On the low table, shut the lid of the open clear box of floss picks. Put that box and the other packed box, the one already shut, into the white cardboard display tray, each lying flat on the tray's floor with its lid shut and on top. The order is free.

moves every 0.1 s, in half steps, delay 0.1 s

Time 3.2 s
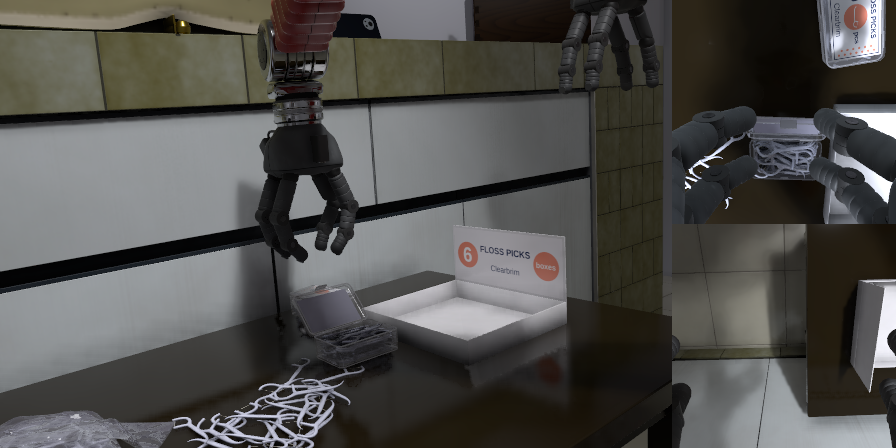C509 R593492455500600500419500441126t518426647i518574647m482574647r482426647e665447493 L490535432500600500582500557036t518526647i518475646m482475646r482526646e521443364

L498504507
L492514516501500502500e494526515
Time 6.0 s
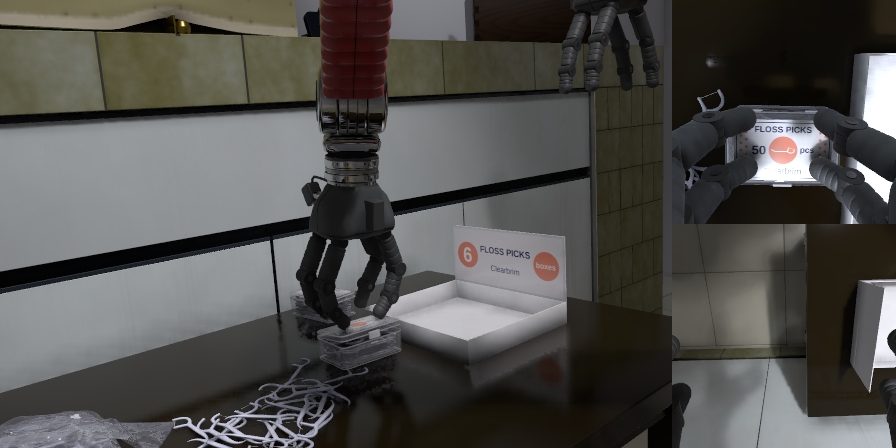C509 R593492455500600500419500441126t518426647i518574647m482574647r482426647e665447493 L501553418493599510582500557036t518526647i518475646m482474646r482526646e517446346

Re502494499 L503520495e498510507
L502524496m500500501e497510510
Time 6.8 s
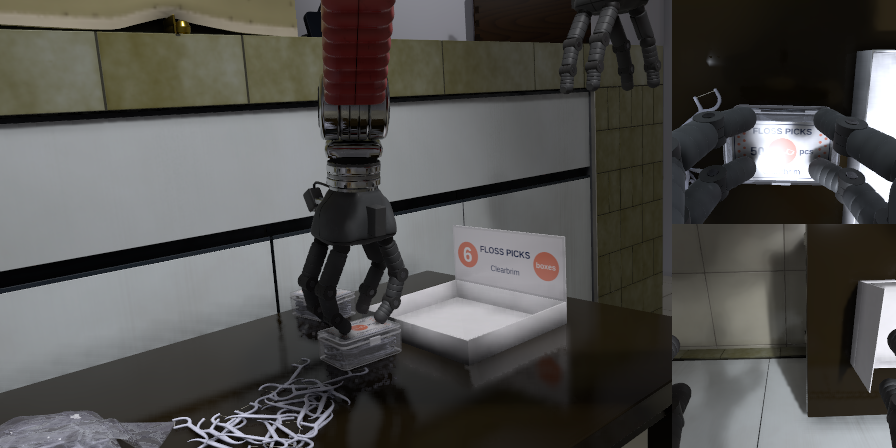C509 R594492455500600500419500441126t518426647i518574647m482574647r482426647e665446493 L502553418493599509582501557036t518526647i518475646m482474646r482525646e517447347

L501494494503498500500t500502500i500497500m500498503r500505502
L502492496503490500500t500506500i500494501m500493503r500509502
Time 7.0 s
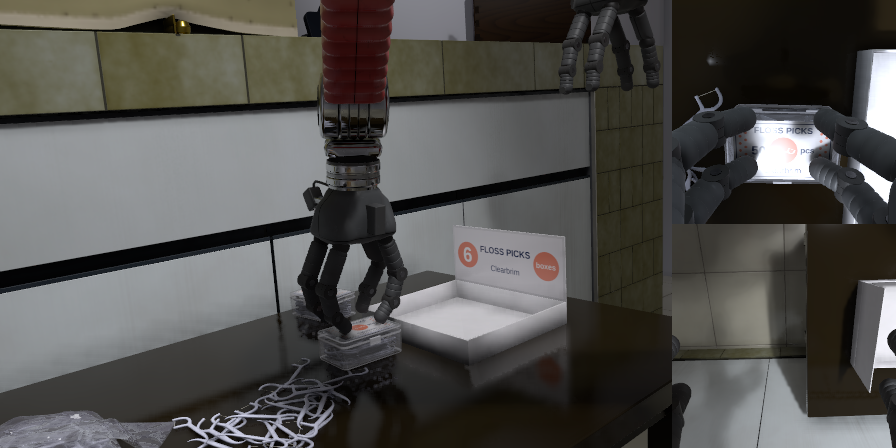C509 R593492455500600500419500441126t518426647i518574647m482574647r482426647e665446493 L502553418493599509582501558036t518526647i518474646m482475647r482526647e518446346

L503492498502478499500t500509500i500491500m500487501r500514500
L502494499500464497500t500511500i500489500m500482500r500511499
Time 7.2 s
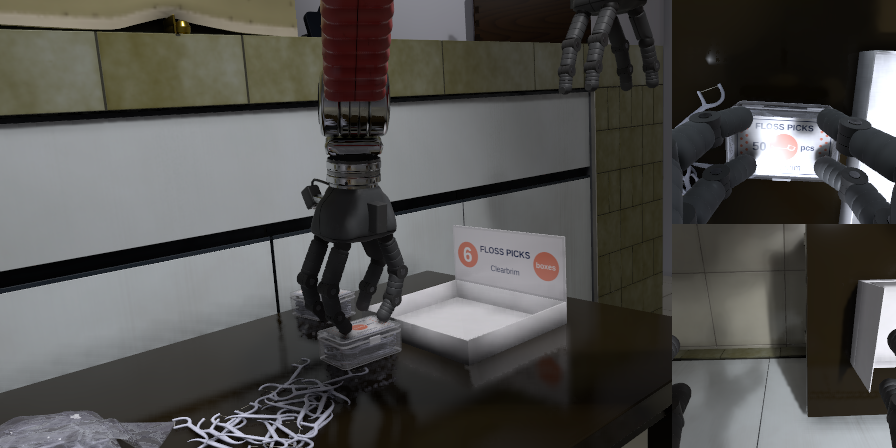C509 R593492455500600500419500441126t518426647i518574647m482574647r482426647e665446493 L502552417492599509577500564046t518531647i518470647m482469649r482533648e518446346

L500494500502454496500t500511500i500488500m500483499r500510499
L500494500501448494500t500511500i500489500m500490498r500508499
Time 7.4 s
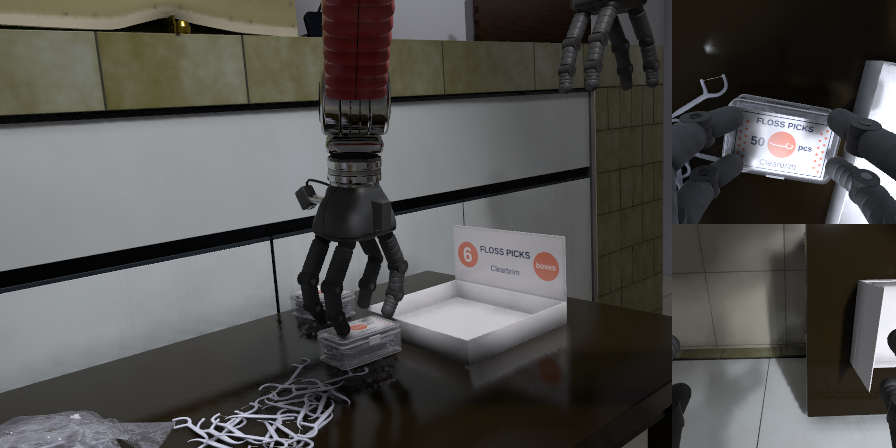C509 R593492455500600500419500441126t518426647i518574647m482574647r482426647e665446493 L502552417492599508565499576059t518538647i518463646m482459648r482540647e518445347

L500494500499444496500t500507500i500492500
L500494500499442496500m500500499
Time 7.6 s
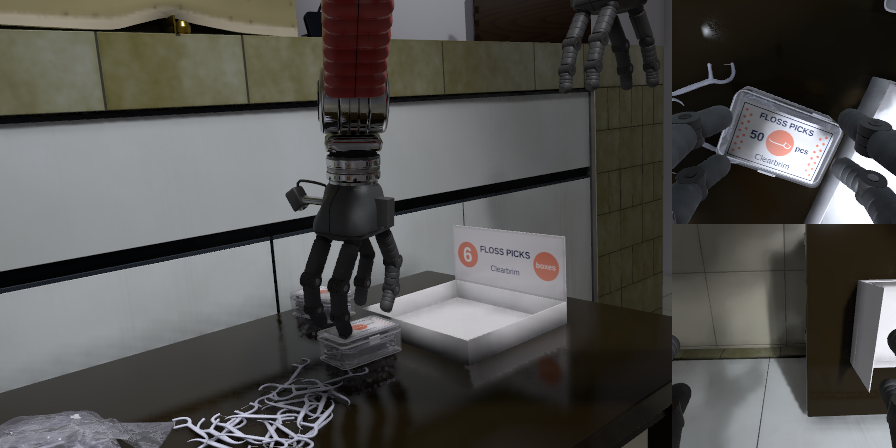C509 R593492455500600500419500441126t518426647i518574647m482574647r482426647e665446493 L502552417493600506548498587071t518544647i518457647m482455647r482544647e518444349

L500494500499444496500
L500494500499442496500
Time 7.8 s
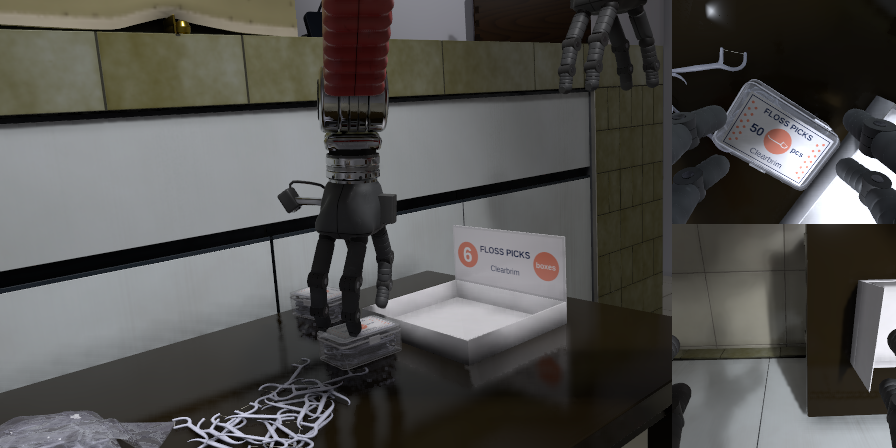C509 R593492455500600500419500441126t518426647i518574647m482574647r482426647e665446493 L502551417494600505529497596074t518545647i518455647m482455647r482545647e519443350

L500496500499444496500
L500496500501444494500
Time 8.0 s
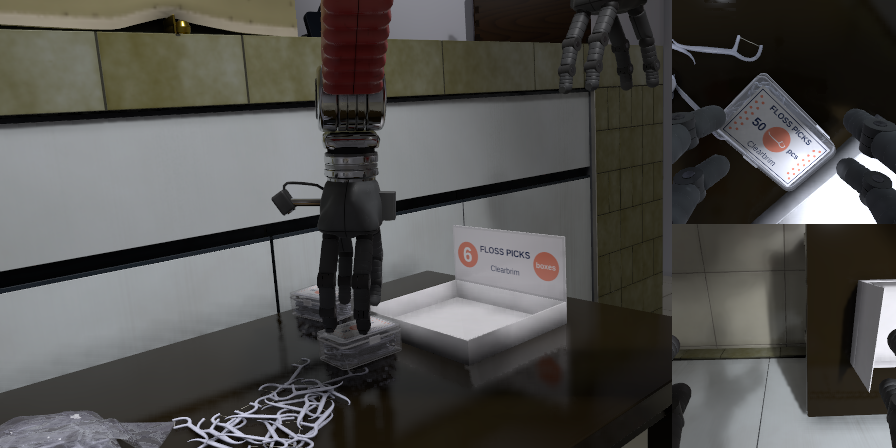C509 R593492455500600500419500441126t518426647i518574647m482574647r482426647e665446493 L502551417494600503513497599074t518545647i518455646m482455647r482545647e519442351

L502494499501444494500
L502494499499442496500
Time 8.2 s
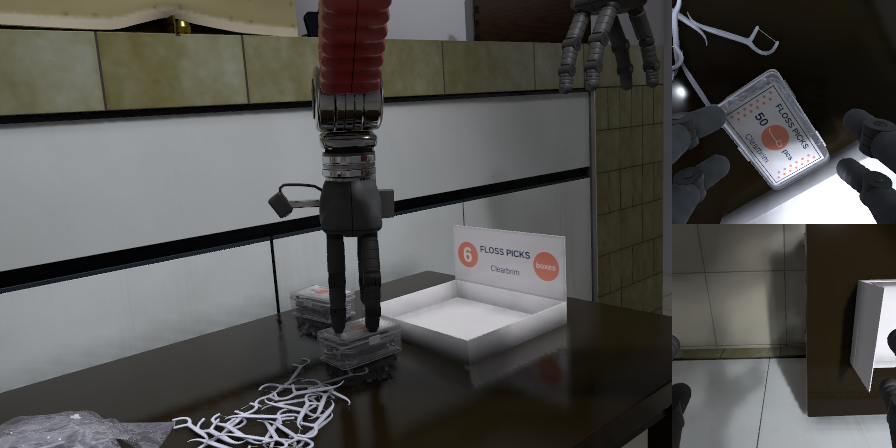C509 R593492455500600500419500441126t518426647i518574647m482574647r482426647e665446493 L502551417496600502487497599074t518545647i518455646m482455647r482545647e520441353

L500494500499444496500e502498509
L500496500499452496500
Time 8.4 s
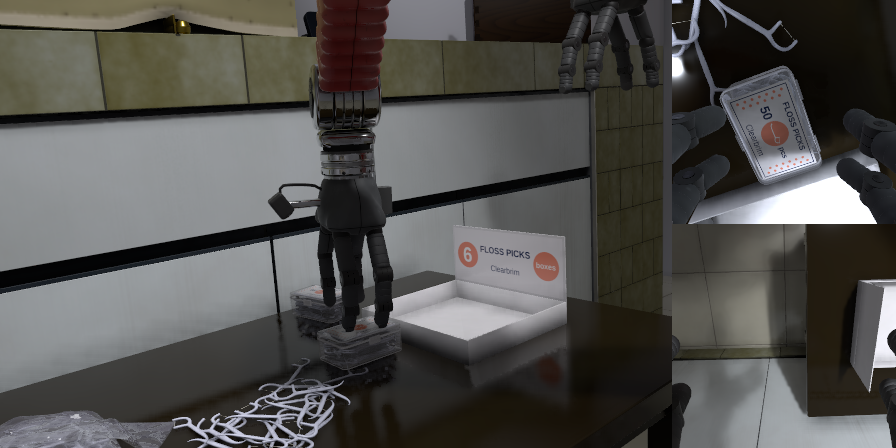C509 R593492455500600500419500441126t518426647i518574647m482574647r482426647e665446493 L502551417497600501467498594074t518545647i518455646m482455647r482545647e520441354

L499496498499456496500
L502496499500468497500
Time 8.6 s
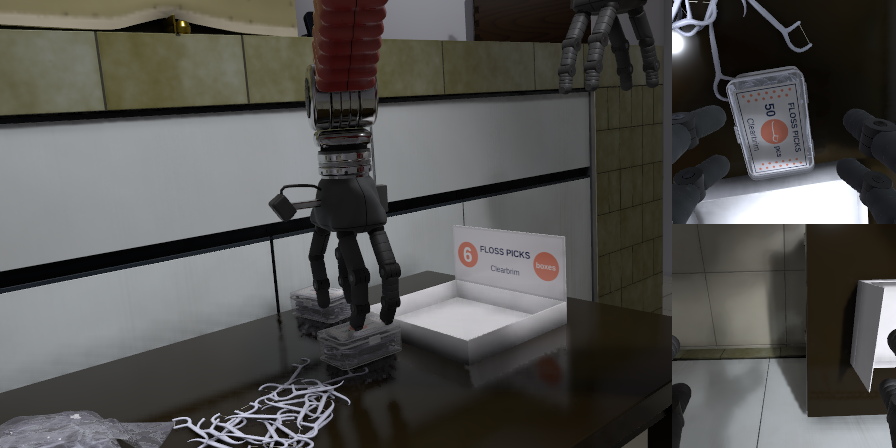C509 R593492455500600500419500441126t518426647i518574647m482574647r482426647e665446493 L502551417499600501451499587074t518545647i518455646m482455647r482545647e520440355

L502496499499480498500
L502496499499490498500
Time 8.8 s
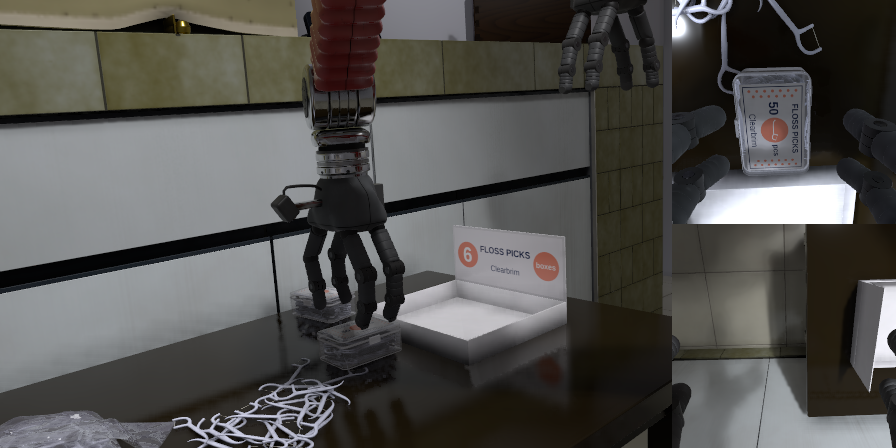C509 R593492455500600500419500441126t518426647i518574647m482574647r482426647e665446493 L502550417499600500444499583074t518545647i518455646m482455647r482545647e520440355

hold
hold
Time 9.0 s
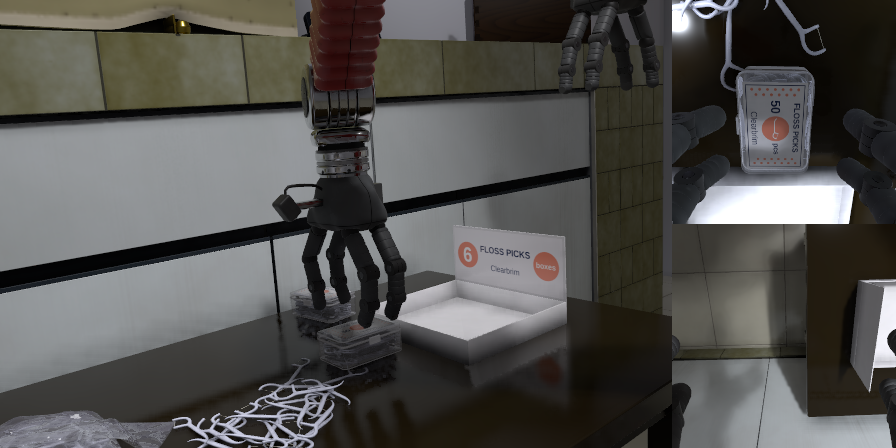C509 R593492455500600500419500441126t518426647i518574647m482574647r482426647e665446493 L502550417500600500443500582074t518545647i518455646m482455647r482545647e520440355

L503506495
L507516489
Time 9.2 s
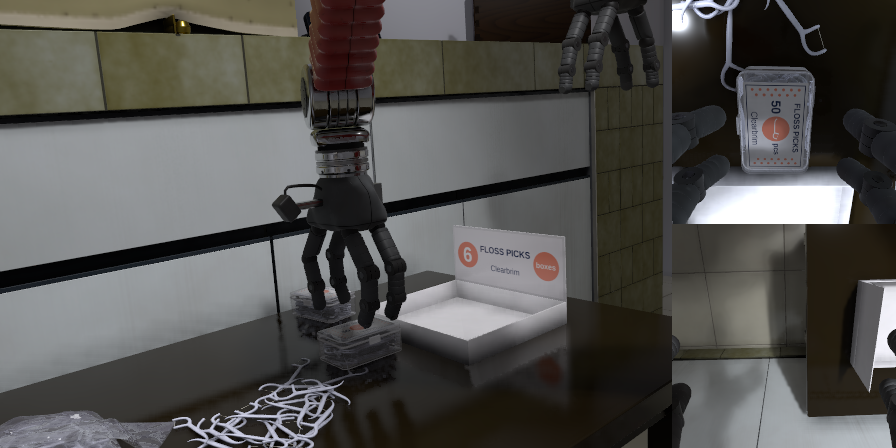C509 R593492455500600500419500441126t518426647i518574647m482574647r482426647e665446493 L502551417500600500443500582074t518545647i518455646m482455647r482545647e520440355

L504528489
L502536496
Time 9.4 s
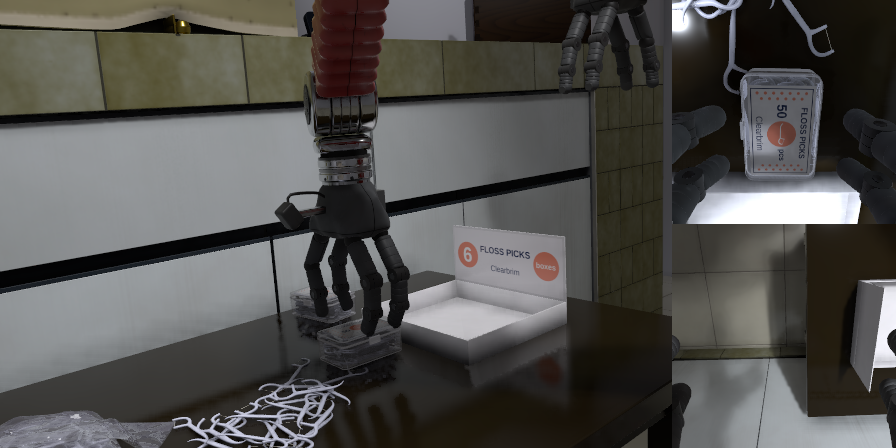C509 R593492455500600500419500441126t518426647i518574647m482574647r482426647e665446493 L503554416500600500443500582074t518545647i518455646m482455647r482545647e520441356

L502534499
L502524499
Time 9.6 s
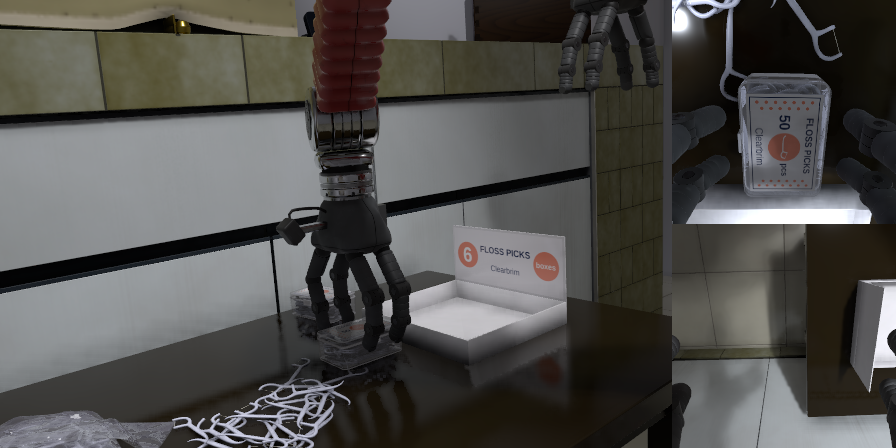C509 R593492455500600500419500441126t518426647i518574647m482574647r482426647e665446493 L503558416500600500443500582074t518545647i518455646m482455647r482545647e519444357

L500512497
hold
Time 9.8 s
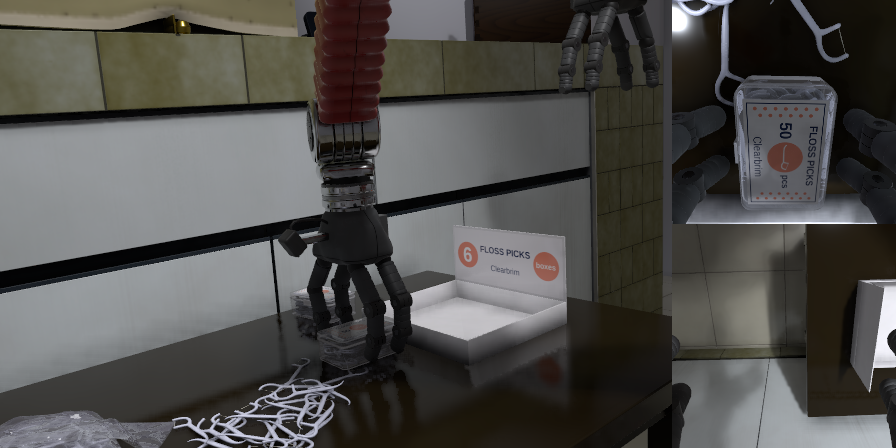C509 R593492455500600500419500441126t518426647i518574647m482574647r482426647e665446493 L503560416500600500443500582074t518545647i518455646m482455647r482545647e519445358

L500496500
Lt500498500i500502500m500502500r500498500
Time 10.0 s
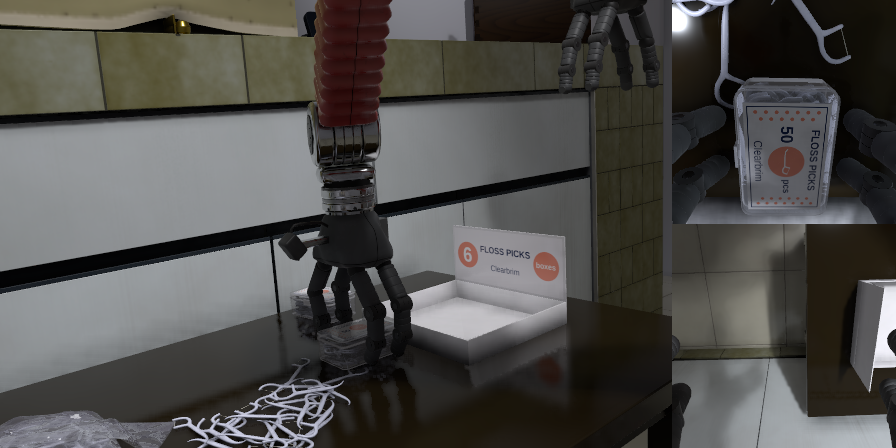C509 R593492455500600500419500441126t518426647i518574647m482574647r482426647e665446493 L503560416500600500443500582074t518545647i518455646m482455647r482545647e519445358

Lt500495500i500505500m500505500r500495500
L500498500t500491500i500509500m500508500r500491500
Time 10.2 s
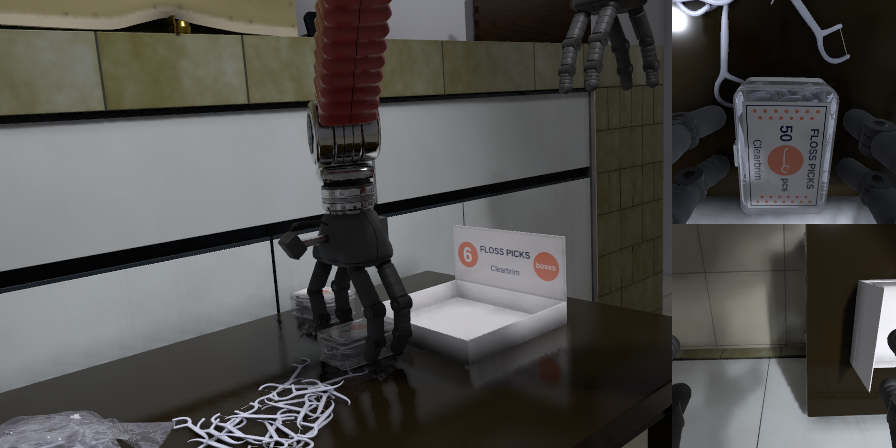C509 R593492455500600500419500441126t518426647i518574647m482574647r482426647e665446493 L503560416500600500443500582071t518543647i518457646m482456647r482544647e519444358

Lt500489500i500511500m500510500r500489500
Lt500490500i500511500m500511500r500489500
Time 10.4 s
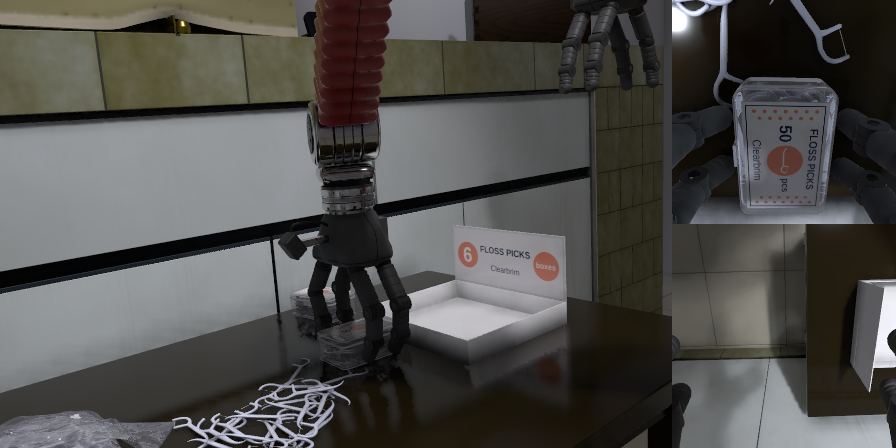C509 R593492455500600500419500441126t518426647i518574647m482574647r482426647e665446493 L503560416500600500443500582058t518537647i518463647m482462647r482537647e519445358

Lt500496499i500506499m500506499r500494499
Lt500493498i500511498m500511498r500490498
